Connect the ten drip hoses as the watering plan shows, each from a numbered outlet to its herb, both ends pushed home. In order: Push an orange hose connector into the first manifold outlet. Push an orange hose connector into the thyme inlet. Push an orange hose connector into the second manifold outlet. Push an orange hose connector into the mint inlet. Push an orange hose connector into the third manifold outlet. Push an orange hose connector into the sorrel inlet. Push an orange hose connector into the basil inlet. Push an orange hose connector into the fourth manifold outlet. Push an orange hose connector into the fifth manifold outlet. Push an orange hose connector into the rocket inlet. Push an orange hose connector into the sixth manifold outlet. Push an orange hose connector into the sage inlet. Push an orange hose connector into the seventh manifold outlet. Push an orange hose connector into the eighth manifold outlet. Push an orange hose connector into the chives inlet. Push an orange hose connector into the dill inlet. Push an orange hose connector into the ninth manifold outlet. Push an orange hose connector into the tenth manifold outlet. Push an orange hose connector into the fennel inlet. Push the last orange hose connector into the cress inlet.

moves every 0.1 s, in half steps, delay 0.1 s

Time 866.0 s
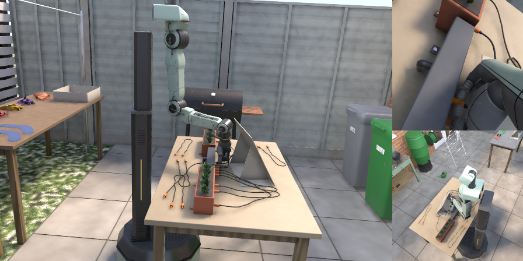C517 R547693706488593465527537589000t520542627i525568630m508554576r486551568e479614742

R482502500500508498500
R480504500500508498500
R478504500
R476502499
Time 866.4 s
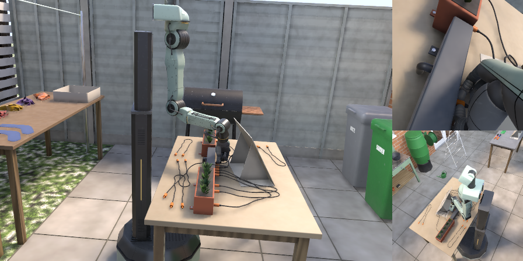C517 R546692706489593466533536587000t518543627i525568630m508554576r486552567e476614744

R476502501
R478504500
hold
hold
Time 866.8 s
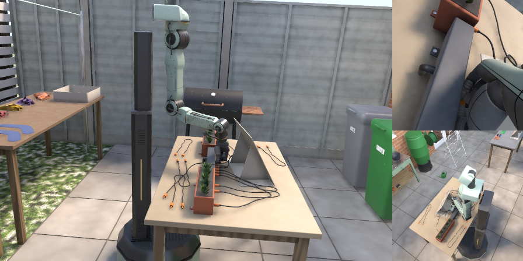C517 R545692706489593466534536587000t518544627i524569631m508554576r486552567e475614745

R494502501t506516492i504482489m500500499
R508500503t502505498i501493497m500500499
R510500501t499500500i500500501m500500501
Rt500500499i500501500m500500501
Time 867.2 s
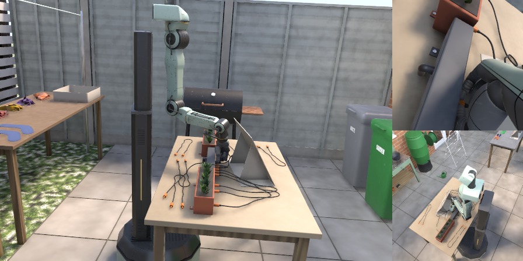C517 R545692707488593466534536587000t518542627i524568631m508554576r486552567e476614744

R508498499i500501500
R508496501t500500499i500501499
R506486505t500498499i500503499
R503476508t501496500i499506499m500499503r500498503
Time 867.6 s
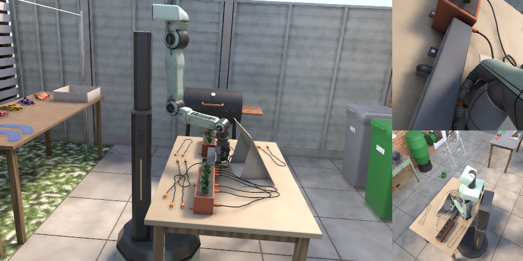C517 R546692707488593466534536587002t518541627i524570631m508554577r486552567e476614744

R504462515t503496502m500500507r500497507
R508454519500504500500t503498502i499503500m500498509r501497508
R507458509500522500500t503500501m500500507r501498508
R502466496500542500500i500499500m500500506
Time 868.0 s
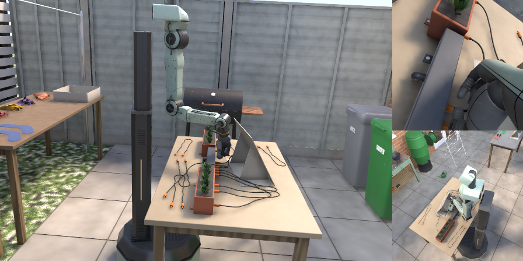C517 R548684710489593466535536587008t520537628i523576630m508553583r486549574e475614745

R499470488500558500500r500500504
R498470484500566500500
R496470481500570500500
R496472481500570500500
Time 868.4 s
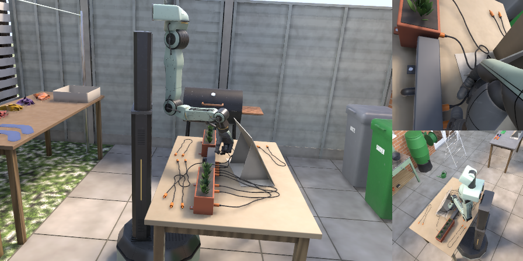C517 R548677708476593473567536566007t522537628i524575630m508553589r487548579e472614746

R496476481500570500500
R496478481500570500500
R496478483500570500500
R496478485498570502500
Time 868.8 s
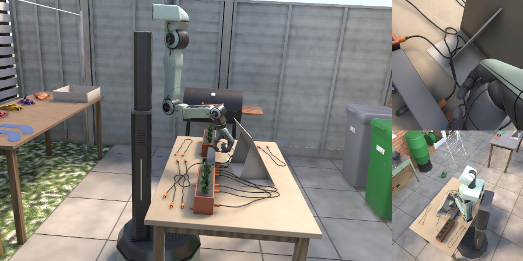C517 R546671705466593491591535521007t522537628i524575630m508553589r487548580e469614748

R496480485498570502500
R496482485500570500500m500500501
R496482485500570500500
R495482487498570500500
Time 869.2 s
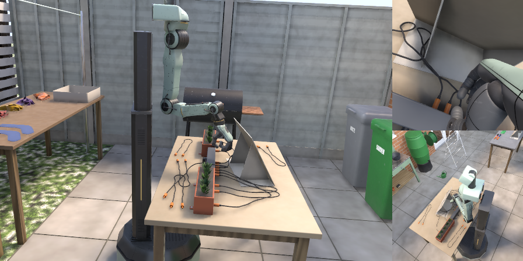C517 R545666702466593510589536471007t522537628i524575630m508553589r487548580e467614750

R495484489498570502500
R495484489500570502500
R497482490500570500500
R495484489500570500500
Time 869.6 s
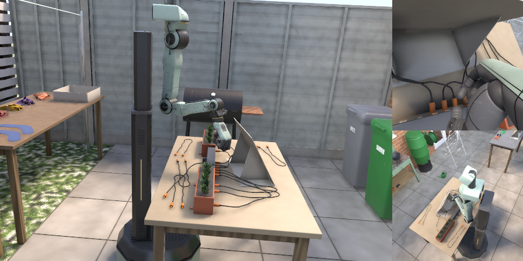C517 R544663700475593526561536429007t522538628i524575630m508552590r487548580e466613750

R495484489500570502500
R497482488500568502500
R497482488500560500500
R497484490500548500500
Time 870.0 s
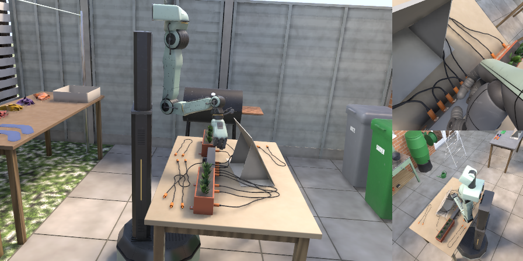C517 R544659698492593535515536408007t522538628i524575630m508552590r487548580e468614749

R497486490500534502500
R499490492500524502500
R499494494
hold
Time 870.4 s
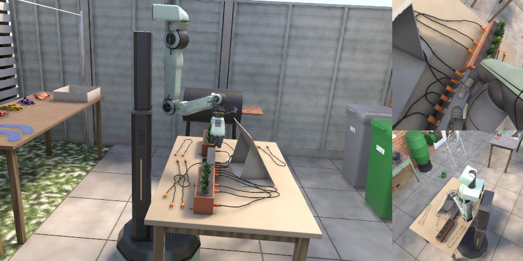C517 R544656696503593536488536407007t522538628i524575630m508552590r487548580e471614747

R500500500500500500500
hold
hold
hold
B499500503
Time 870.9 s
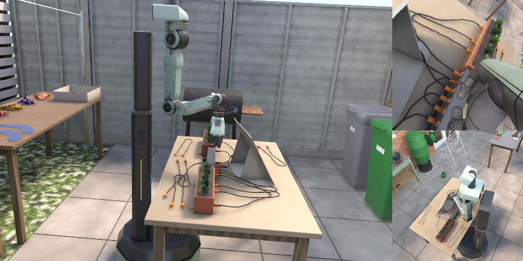C517 R544655696503593536487536408007t522538628i524575630m508552590r487548580e471614747

B496500509
B493500517
B491500523
B488500529
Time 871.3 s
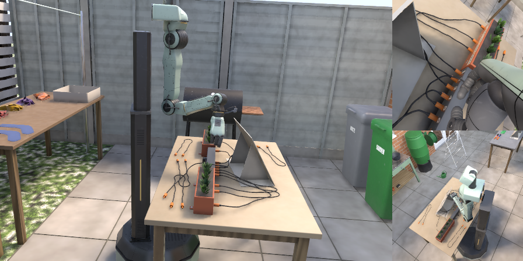C517 R543656698502593536490536407007t522538628i524575630m508552590r487548580e469614747

B485500536
R500500502 B483499542
B481499546
B479499550
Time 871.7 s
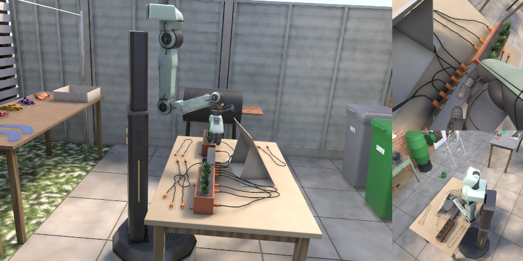C517 R541656708498593536501536407007t522538628i524575630m508552590r487548580e462614748

B478499554
B476499558
B475498561
R500500500 B474498564
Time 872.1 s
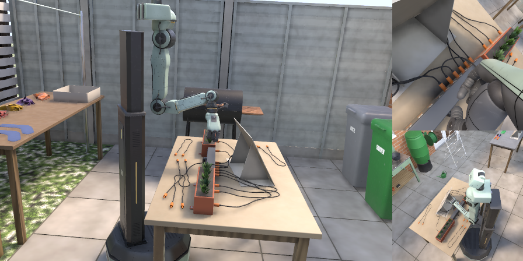C517 R536656721492593535517536408007t522538628i524575630m508552590r487548580e452614747

B473498564
B472498566
B472498567
B472498566
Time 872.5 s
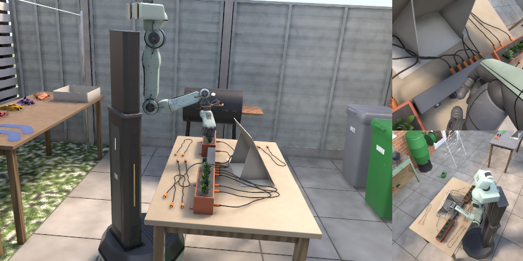C517 R526656736485593532535536413007t522538628i524575630m508552590r487548580e439614744

B472498565
B473498565
B474498562
B475498559
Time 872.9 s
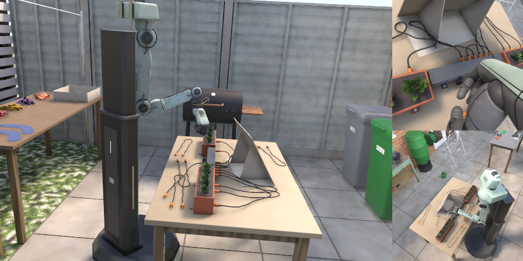C517 R514655748478593528552536422007t522538628i524575630m508552590r487548580e427614738

B476499556
B478499552
B480499549
B482499544
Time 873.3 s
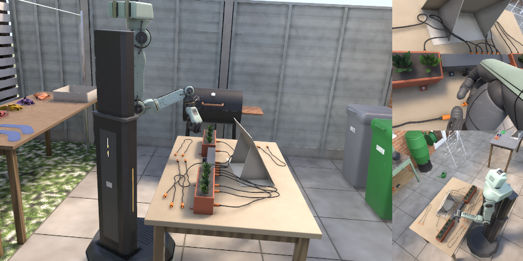C517 R502655756474593524565536432007t522538628i524575630m508552590r487548580e418614731

B484499539
R502500499 B487499533
B489499527
B492499520
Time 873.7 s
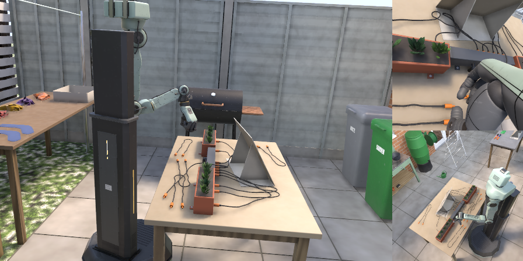C517 R494655760471593521572536440007t522538628i524575630m508552590r487548580e412614725

B495499514
B497499508
B497499501
B492499494
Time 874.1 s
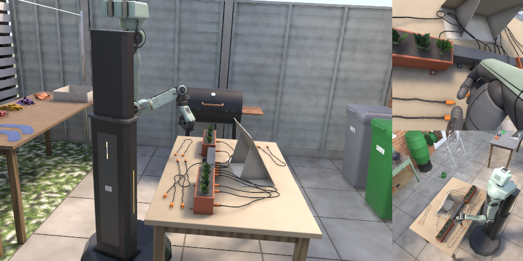C517 R491655761471593520574536443007t522538628i524575630m508552590r487548580e410614723

B482500487
B473500478
R499498492 B465500471
R499498494 B457501465
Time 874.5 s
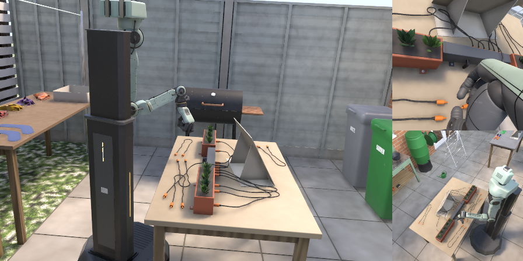C517 R490656750471593521572536440007t522538628i524575630m508552590r487548580e408614716

B451502459
R499498498 B446502457
B443503456
B441503454
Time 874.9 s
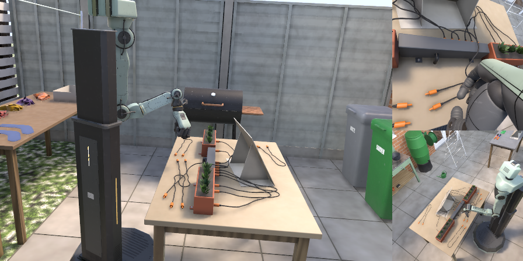C517 R484656720474593524564536432007t522538628i524575630m508552590r487548580e400614697

B440503455
B441503457
B444503459
B448503462
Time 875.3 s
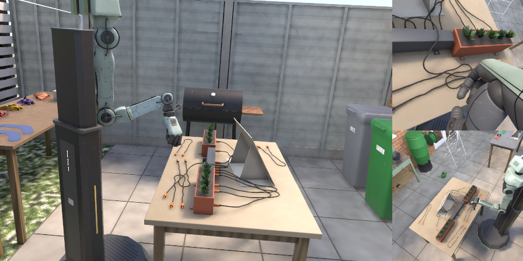C517 R473655685477593528555536424007t522538628i524575630m508552590r487548580e387614675

B454502467
B460502473
B468502478
B477501485
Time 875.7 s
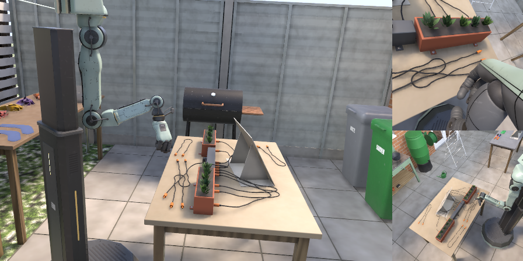C517 R462655661481593530547536419007t522538628i524575630m508552590r487548580e374614658

R501502504 B486501493
R503502506 B495501497
B502501495
B507501488
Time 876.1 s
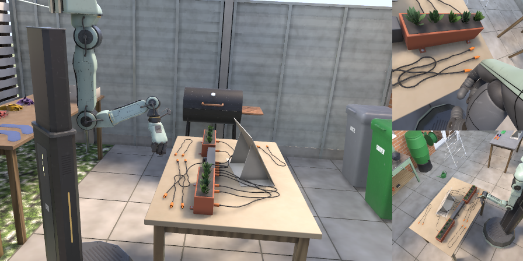C517 R459655656481593531545536418007t522538628i524575630m508552590r487548580e370614653

B511501478
R501500499 B515500470
B520500462
B524500456
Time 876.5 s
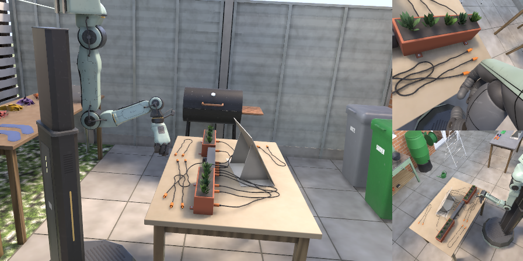C517 R464655652483593532539536415007t522538628i524575630m508552590r487548580e374614656

B527499449
B529499442
B531499438
R499500497 B533498435
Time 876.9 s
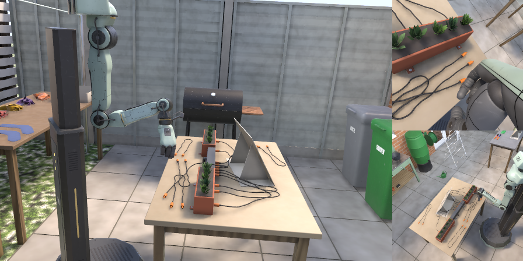C517 R474655645488593534526536410007t522538628i524575630m508552590r487548580e385614661

B535498431
B536498432
B537498431
B536498431
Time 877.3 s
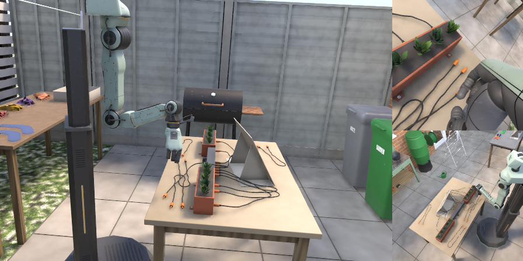C517 R485655631495593535508536407007t522538628i524575630m508552590r487548580e400614665

B535498432
B533498436
B531498440
B529498445
